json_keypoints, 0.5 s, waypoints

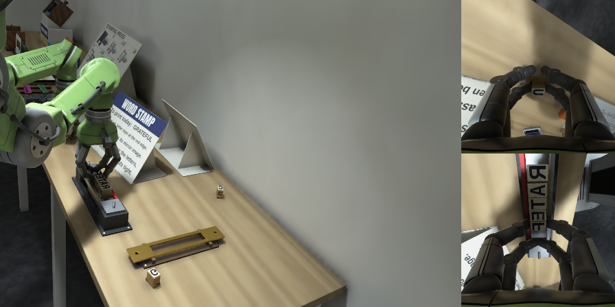R 359 14 67, 0 0 -100, -98 18 0, 19, tips 18 -17 146, 18 18 146, -18 5 146, -18 -6 145. L 429 342 26, 0 0 -100, -26 97 0, 6, tips 18 11 147, 18 -11 147, -18 -19 146, -18 20 146. Base. Camera -80 -794 600, 69 59 -43, 70 -69 18
{"right": {"points": [358.6, 13.6, 187.4, 377.7, 10.5, 67.4, 339.5, 17.6, 67.5], "thumb": [18.4, -16.7, 146.2], "index": [18.4, 18.1, 146.3], "middle": [-18.4, 4.6, 145.7], "ring": [-18.4, -6.5, 145.4]}, "left": {"points": [429.0, 342.3, 146.1, 425.2, 354.7, 26.1, 431.9, 329.4, 26.1], "thumb": [18.4, 10.9, 146.5], "index": [18.4, -11.2, 146.7], "middle": [-18.4, -18.9, 146.4], "ring": [-18.4, 20.3, 146.2]}, "base": [0.0, 0.0, 0.000]}

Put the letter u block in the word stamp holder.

{"right": {"points": [358.6, 13.6, 187.4, 370.6, 11.8, 67.4, 346.6, 16.3, 67.5], "thumb": [18.4, -6.3, 142.3], "index": [18.4, 2.5, 140.7], "middle": [-18.4, -9.2, 138.8], "ring": [-18.4, 6.6, 139.5]}, "left": {"points": [429.0, 342.3, 146.2, 426.0, 351.7, 26.2, 431.2, 332.4, 26.2], "thumb": [18.4, 0.7, 143.8], "index": [18.4, 2.6, 142.1], "middle": [-18.4, -8.7, 143.3], "ring": [-18.4, 10.1, 143.3]}, "base": [0.1, 0.1, 0.000]}
